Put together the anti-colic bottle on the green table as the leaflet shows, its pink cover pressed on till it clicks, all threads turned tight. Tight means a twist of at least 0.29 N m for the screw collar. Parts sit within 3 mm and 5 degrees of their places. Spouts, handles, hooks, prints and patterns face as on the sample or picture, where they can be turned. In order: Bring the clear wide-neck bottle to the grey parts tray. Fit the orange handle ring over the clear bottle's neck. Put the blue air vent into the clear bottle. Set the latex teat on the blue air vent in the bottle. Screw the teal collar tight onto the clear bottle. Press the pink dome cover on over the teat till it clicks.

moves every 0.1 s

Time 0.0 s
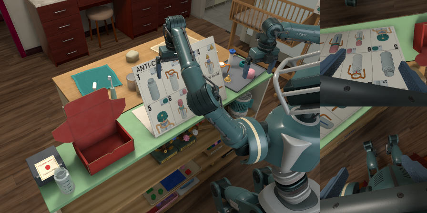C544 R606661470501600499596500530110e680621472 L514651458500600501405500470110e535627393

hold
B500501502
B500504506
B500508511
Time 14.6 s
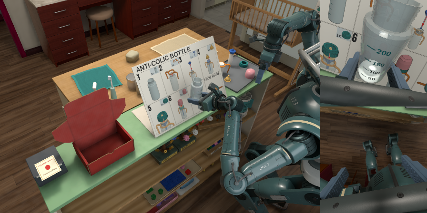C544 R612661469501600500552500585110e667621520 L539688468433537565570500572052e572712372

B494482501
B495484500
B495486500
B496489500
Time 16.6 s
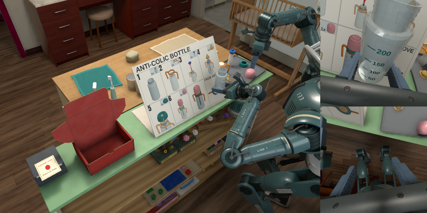C544 R615671509501600499543500590073e678629547 L573691492437537568573500568052e575714400

R488517546501495500500e502516523 L535505526500504500500
R487517546501494501500e501517520 L535506527500504499500
R486518545500494501500e500517519 L535506528500504499500
R486519545500495500500e498517517 L534506529500504500500
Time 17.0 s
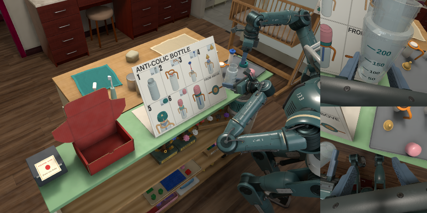C544 R609679529500600499535501594073e678636556 L589693504441537572577500563052e575715419

R485519544501495500500e496516514 L532506528500503500500
R484520543501494500500e495517512 L532507529500504500500
R483521543500494500500e493517510 L532508530500504500500
R482522542500495501500 L531509531500504500500
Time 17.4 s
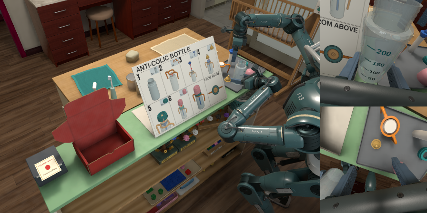C544 R601688548500600499526501596073e675644562 L603696518445537575580500559052e579714436

R482523539501496501500 L529511532500504500500
R483522535501496500500 L526513533500503500500
R485518526501497500500 L522515533500503499500e518506525
R489513518500498500500 L519518534500503500500
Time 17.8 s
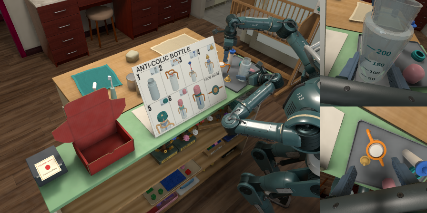C544 R595696561500600500522500598073e670651564 L613702531448537577583500556052e586715449

R494506509 L514522533500503500500
L508523529
L502520520501502500500
L498516512
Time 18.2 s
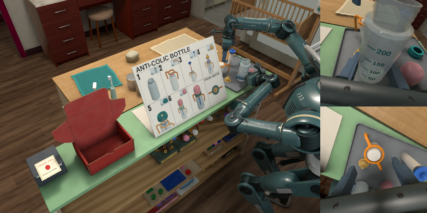C544 R593698563500600500521500598073e668653563 L617712544451537579585500553052e591718453

L497509505
hold
hold
hold
R499509501 L500508503
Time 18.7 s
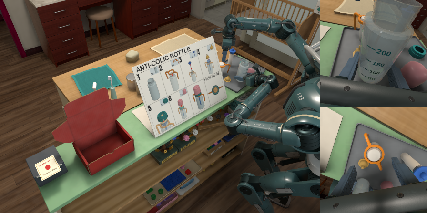C544 R593698563500600500521500598073e668653563 L616713545451537579585500553052e591719453

R498518502500500500490 L500515506
R499523502 L500517505
R499522500 L501515501
R500518499 L500512499
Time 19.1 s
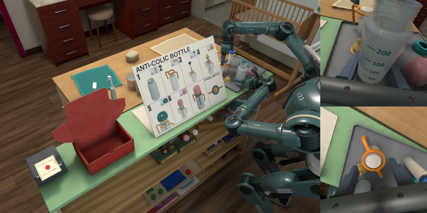C544 R593707564500600500521500598063e668656566 L616720546451537579585500553052e592722452

R500512500e501501501 L500508500
hold
R500501500 L500504500499500499500
hold
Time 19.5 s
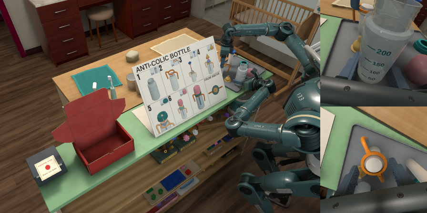C544 R593710564500600500521500598063e668657566 L616721546451536579585500553052e592723451

hold
R499502501 L500502500
R498503502500500500486 L500501500
R498503501
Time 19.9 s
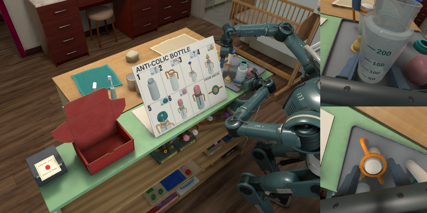C544 R592711564500600500521500598053e668657566 L616721546451537579585500553052e592723451

hold
hold
R500499500
R500492500500500500497
R500483499
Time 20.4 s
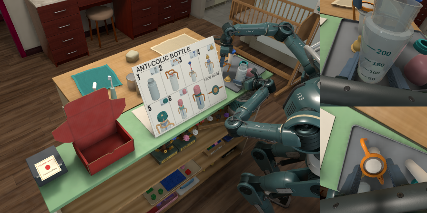C544 R592710564500600500521500598051e668657566 L616721546451537579585500553052e592723451

R502477494500498500500
R505474488500496500500
R510468481500492500500
R518462477500489500500
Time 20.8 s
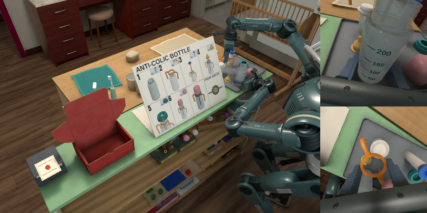C544 R595698559500600500514500599051e670652564 L616721546451537579585500553052e592723451

R529464479500487500500e524481502
R536469481500486500500e531483505
R539479476500486500500e531489507
R537492472500487499500e528495508
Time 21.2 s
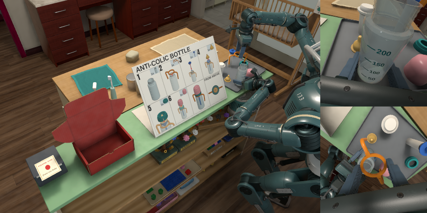C544 R612684547500600500491500600051e682645566 L616721546451537579585500553052e592723451

R527510476500491499500e519501508
R515524484500494500500e511506508
R507527492
R502521498
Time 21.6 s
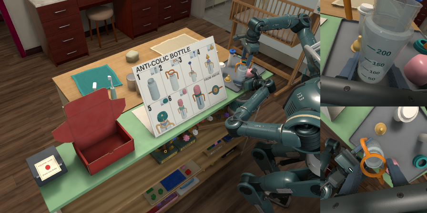C544 R618691542499600501483499598051e688646569 L616721546451537579585500553052e592723451

R500512500499500499500
hold
hold
hold
R498502501
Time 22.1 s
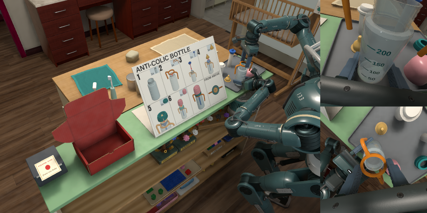C544 R618694542500600500483500599051e688648570 L616721546451537579585500553052e592723451

R497505501500501500500
R498511500
R499515500
R500514501
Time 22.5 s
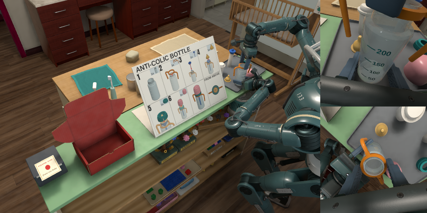C544 R617698542500600500484500599051e687650571 L616721546451537579585500553052e592723451

R500511500
R500506500
hold
hold
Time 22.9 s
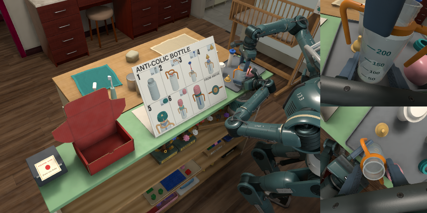C544 R617701542500600500484500599051e687651571 L616721546451536579585500553052e592723451

R500502501500500500514
hold
hold
hold
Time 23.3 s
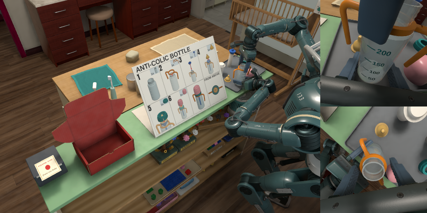C544 R617702542500600500484500599065e687651572 L616721546451537579585500553052e592723451

R500495500
R500487500
R499480504500502500500e502491495
R498478511500506500500e503490495
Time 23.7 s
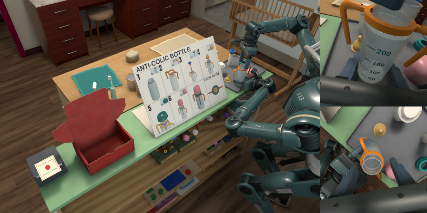C544 R617695543500600500486500599065e687649571 L616721546451537579585500553052e592723451

R498481524500514500500
R496487540500523500500
R495492550500531500470
R495497553500535500500
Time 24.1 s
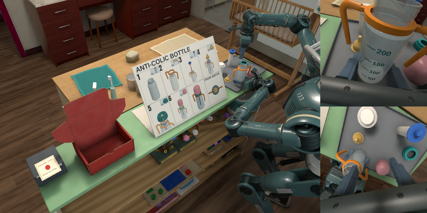C544 R615690561500600500525500597060e689648571 L616721546451537579585500553052e592723451

R495501552500534500500e498502500
R495503551500532500500e494502499
R495503544501526500500e492503500
R495504532501516500500e492504500
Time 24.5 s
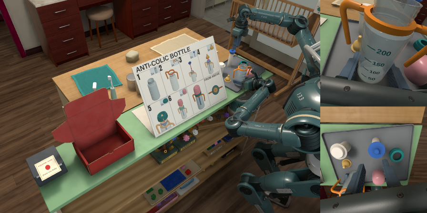C544 R613691582500600500564500577035e687650571 L616721546451537579585500553052e592723451

R496503518501508500500
R498501507
R500500502
hold
hold
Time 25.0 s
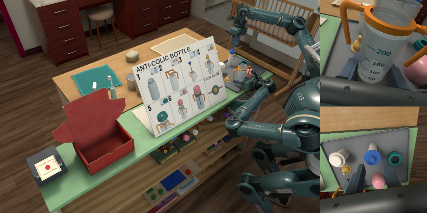C544 R612692585500600500567500574035e685651571 L616721546451537579585500553052e592723451

R498509500
R496517501
R497518501
R499513500
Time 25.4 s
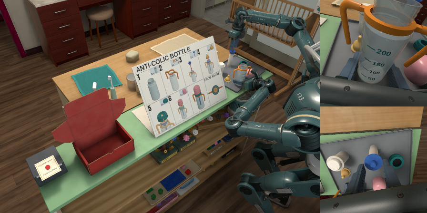C544 R611696586500600500567500574035e685653572 L616721546451537579585500553052e592723451

R500507500
R500502500
hold
R500500500499500500475
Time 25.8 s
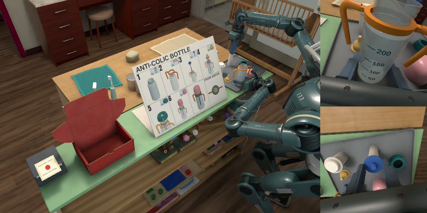C544 R611699585500600500567500574035e685653572 L616721546451537579585500553052e592723451

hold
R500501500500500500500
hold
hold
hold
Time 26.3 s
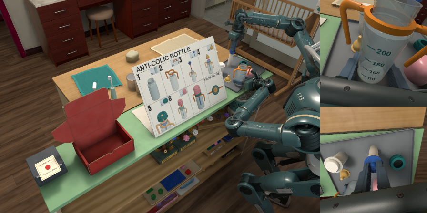C544 R611699585500600500567500574013e685654573 L616721546451537579585500553052e592723451

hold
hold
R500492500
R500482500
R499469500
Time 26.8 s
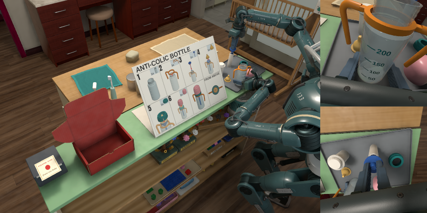C544 R611695585500600500567500574013e685652572 L616721546451537579585500553052e592723451

R500460500
R500456500e490483485
R500458499e489483483
R501469496
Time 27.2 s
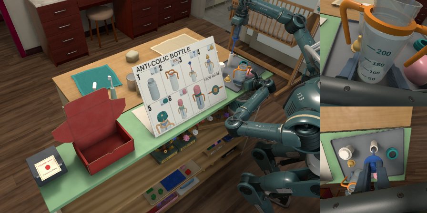C544 R611677585500600500567500574013e680646566 L616721546451537579585500553052e592723451

R502481491
R503487478
R504489464
R506490456500503500500
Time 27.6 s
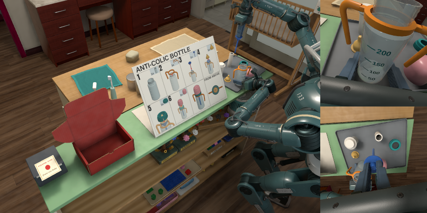C544 R613669573500600500567500574013e682642563 L616721546451537579585500553052e592723451

R507491452500505500500
R507492450499505500500e511487492
R507493450499505500500
R506495454
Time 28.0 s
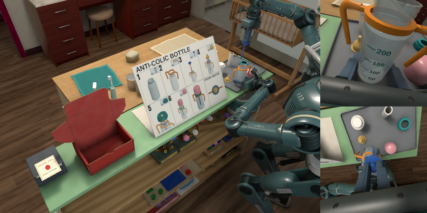C544 R616666551500600500573500569013e687636560 L616721546451537579585500553052e592723451

R505498461
R503503474
R501510489
R500524497e504504507
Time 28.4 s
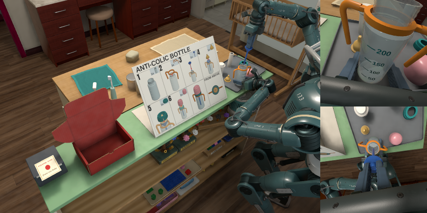C544 R618669542500600500573500569013e688635559 L616721546451537579585500553052e592723451

R499536500e505508510
R499542501e504512512
R500543501
R500533500
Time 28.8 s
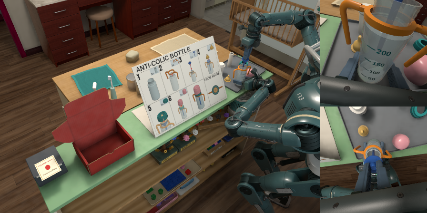C544 R618687542500600500573500569013e689639564 L616721546451537579585500553052e592723451

R500520500
R500510500
hold
hold
hold
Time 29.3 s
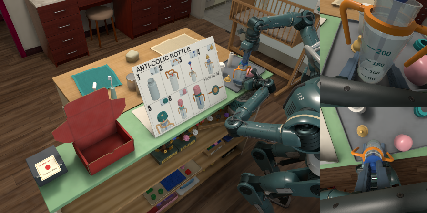C544 R618691542500600500573500569013e689641566 L616721546451537579585500553052e592723451

R499506500
R498512500
R499512500
R500509500
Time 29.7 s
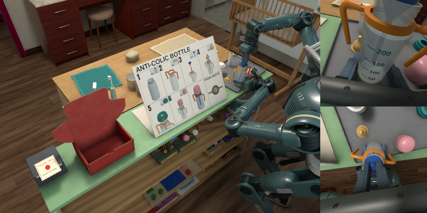C544 R617694542500600500573500569013e689643567 L616721546451537579585500553052e592723451

hold
hold
hold
R500501500500500500518
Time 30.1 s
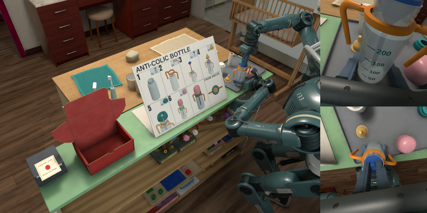C544 R618695541500600500573500569012e689643567 L616721546451537579585500553052e592723451

hold
hold
hold
R499496501
